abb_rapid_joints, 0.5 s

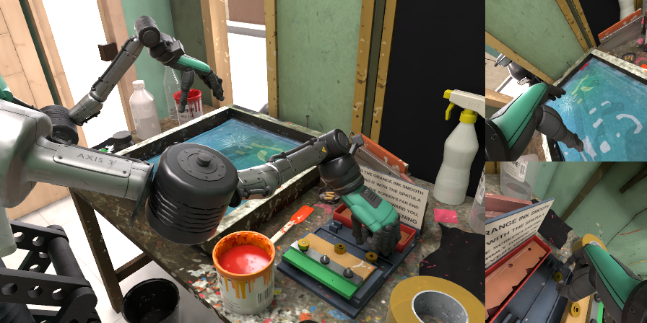R joints 66 33 -70 52 32 -80 98, 626 -379 57, -1 2 -100, 29 -96 -2, 21, tips 15 22 124, 15 73 125, 6 43 74, -10 40 66, -22 39 59. L joints 38 7 -18 107 5 -99 20, 556 125 234, 0 0 -100, -100 0 0, 96, tips 15 12 123, 21 -106 124, 4 -106 125, -13 -107 122, -28 -104 102. Torso joints 259. Base. Camera 118 -705 597, 48 72 -51, 81 -58 -7
T_ROB_R: MoveAbsJ [66.2,32.8,-69.6,52.3,31.6,-80.2,97.8], vmax, fine, tool0;
T_ROB_R: g_MoveTo 21.2;
T_ROB_R: Set_thumb [14.8,21.8,124.3];
T_ROB_R: Set_index [15.3,72.6,125.2];
T_ROB_R: Set_middle [6.2,43.3,74.0];
T_ROB_R: Set_ring [-10.1,39.9,65.9];
T_ROB_R: Set_little [-21.8,39.0,59.1];
T_ROB_L: MoveAbsJ [37.7,7.2,-18.3,106.6,5.1,-99.1,19.7], vmax, fine, tool0;
T_ROB_L: g_MoveTo 96.0;
T_ROB_L: Set_thumb [15.0,12.0,123.1];
T_ROB_L: Set_index [21.1,-105.7,124.2];
T_ROB_L: Set_middle [4.0,-106.2,125.3];
T_ROB_L: Set_ring [-12.6,-106.9,121.5];
T_ROB_L: Set_little [-28.1,-104.4,102.2];
Set_torso [259.2];
Set_base [0.0,0.0,0.0];

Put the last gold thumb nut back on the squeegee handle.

T_ROB_R: MoveAbsJ [65.3,30.9,-69.8,48.7,30.9,-77.7,97.7], vmax, fine, tool0;
T_ROB_R: g_MoveTo 16.5;
T_ROB_R: Set_thumb [14.8,24.1,124.3];
T_ROB_R: Set_index [14.4,71.1,125.2];
T_ROB_R: Set_middle [6.1,43.3,74.1];
T_ROB_R: Set_little [-21.6,38.9,59.1];
Set_base [-0.1,0.0,0.0];
